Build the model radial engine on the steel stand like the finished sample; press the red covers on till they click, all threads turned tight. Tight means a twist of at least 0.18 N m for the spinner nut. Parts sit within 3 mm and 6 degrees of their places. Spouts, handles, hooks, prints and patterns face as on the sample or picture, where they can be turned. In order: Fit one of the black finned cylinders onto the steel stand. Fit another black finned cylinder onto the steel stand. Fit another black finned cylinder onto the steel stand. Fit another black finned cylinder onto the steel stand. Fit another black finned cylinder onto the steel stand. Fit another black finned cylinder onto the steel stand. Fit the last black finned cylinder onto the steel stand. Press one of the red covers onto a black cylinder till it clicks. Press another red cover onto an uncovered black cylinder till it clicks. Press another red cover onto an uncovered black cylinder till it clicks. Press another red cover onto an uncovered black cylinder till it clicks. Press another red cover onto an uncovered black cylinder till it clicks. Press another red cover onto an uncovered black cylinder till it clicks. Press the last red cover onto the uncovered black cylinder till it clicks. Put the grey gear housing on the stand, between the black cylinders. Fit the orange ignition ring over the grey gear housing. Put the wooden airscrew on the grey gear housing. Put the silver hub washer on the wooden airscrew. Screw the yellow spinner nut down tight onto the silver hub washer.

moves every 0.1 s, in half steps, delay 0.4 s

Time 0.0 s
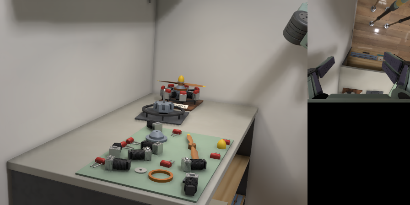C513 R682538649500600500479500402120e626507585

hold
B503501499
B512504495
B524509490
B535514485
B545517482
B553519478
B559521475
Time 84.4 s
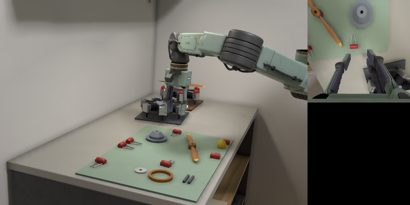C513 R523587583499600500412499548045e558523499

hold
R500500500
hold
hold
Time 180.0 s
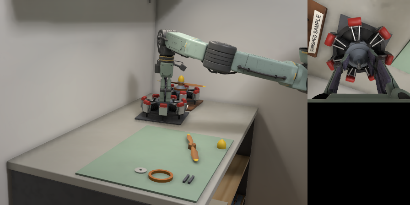C513 R513587638500600500506500400050e553533558

R500502500500500500532
hold
hold
hold
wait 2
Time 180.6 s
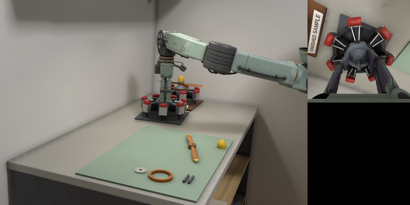C513 R513587638500600500506500400052e553533557

hold
hold
R500490500
R500476500
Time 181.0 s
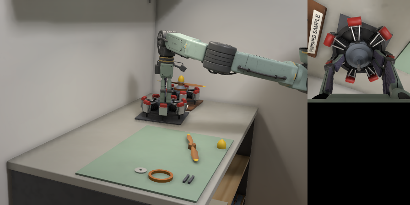C513 R513587638500600500506500400082e553534557

R500454496500498500500
R498430490500496500500
R498428465500488500500
R497446428500476500500
R496472399501466498500
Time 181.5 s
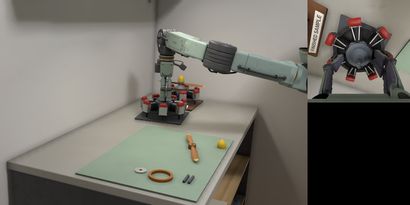C513 R513585638500600500506500400082e553532558

R496494383501460498500
R496508374498458499500
R494514373498458499500
R494518373500456500500
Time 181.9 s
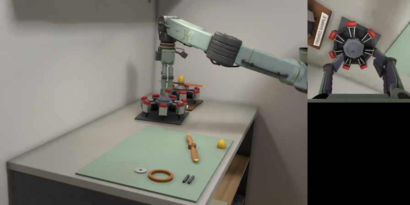C513 R513572630500600500516500401082e556526552

R495518371500456500500
R496518369498456499500
R497518372499456497500
R495520371498456499500
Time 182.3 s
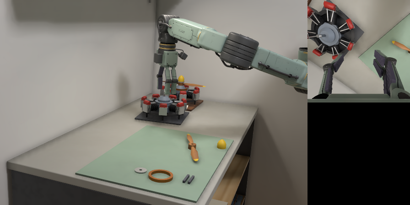C513 R512572604500600500545500411082e564525531

R494518368498456499500
R494518368500456500500
R494518368500454500500
R494518368498454499500
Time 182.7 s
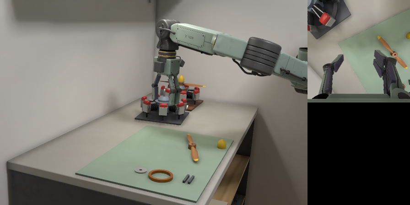C513 R511576576500600500572500430082e576527514

R496518369498456499500
R496518369498456499500
R495518371499456502500
R494520368499456502500
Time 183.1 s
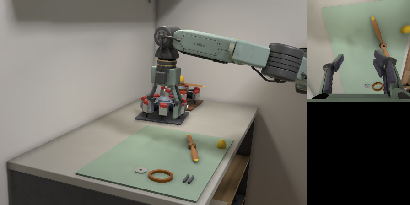C513 R510580548500600501591500458082e588529503

R495520371498456499500
R496520378498458499500
R496518390497462501500
R496518408497470501500
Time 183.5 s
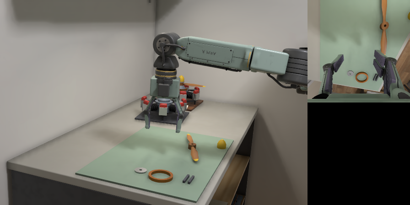C513 R509584519500600500599500490082e596531496

R496516439499480502500
R497516467499488502500
R498516490
R498512499
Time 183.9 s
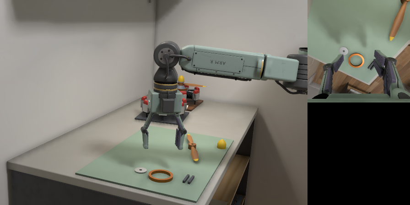C513 R508588493501600500598499521082e598534495

R499506502
R499502502
hold
hold
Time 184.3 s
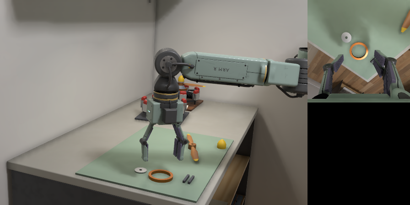C513 R508592484500600500595500532082e597536494

R500512500
R502524501
R502538501
R500542500
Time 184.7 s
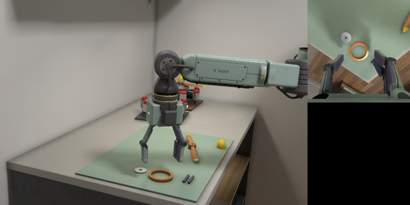C513 R507592484500600500595500531082e597537494

R500538500
R500526500
R500512500
R500506500
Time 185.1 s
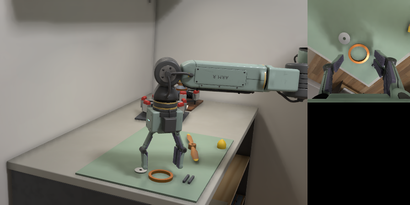C513 R508598484500600500595500531082e598539494

hold
hold
hold
R500500500500500500472
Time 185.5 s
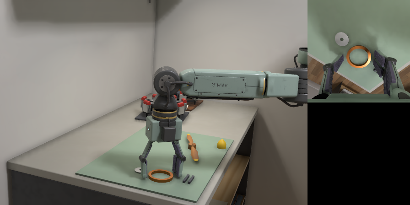C513 R508603484500600500595500531082e598542493

hold
hold
hold
hold
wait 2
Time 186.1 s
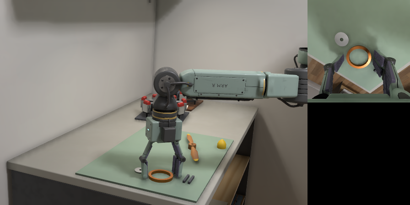C513 R508603484500600500595500531077e598542493

hold
hold
hold
R500492500
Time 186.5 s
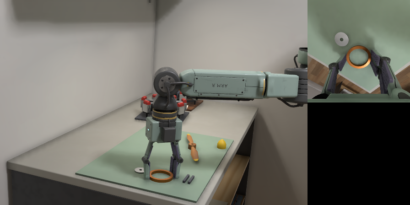C513 R508603484500600500595500531065e598542493

R500480500
R500468513
R503462538
R503462567
